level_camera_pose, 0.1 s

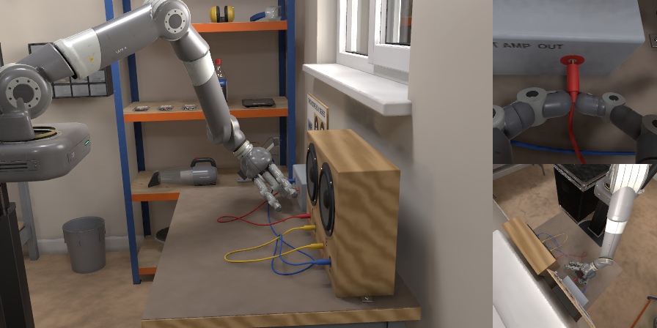R 109 493 1453, 68 72 -9, -4 -8 -100, 2, tips 0 -15 158, 30 119 162, 0 10 160, -30 120 160. Camera 537, -1 26 96, 100 3 0
R527623613568572491496492400002t500500500i500500500m500500500r500500500

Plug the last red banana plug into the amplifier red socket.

R527623613568572491496492400000t500515490i500492506m500478485r500492506
